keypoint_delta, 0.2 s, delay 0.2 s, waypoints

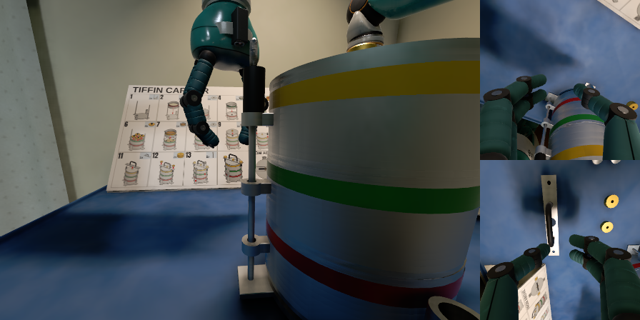R 241 13 372, 0 100 -1, 10 -1 -99, 25, tips 0 -22 145, 12 20 146, -12 20 147. L -17 9 246, 0 100 0, 88 0 47, 36, tips 0 27 146, 12 -26 147, -12 -26 147. Base. Head 16 11. Camera 152, 0 18 98, 100 0 0

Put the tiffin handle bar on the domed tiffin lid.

R503514517503500498501501507t500501500i500500500m500500500 L500500500496500498504500502t500500500i500500500m500500500 B500500500
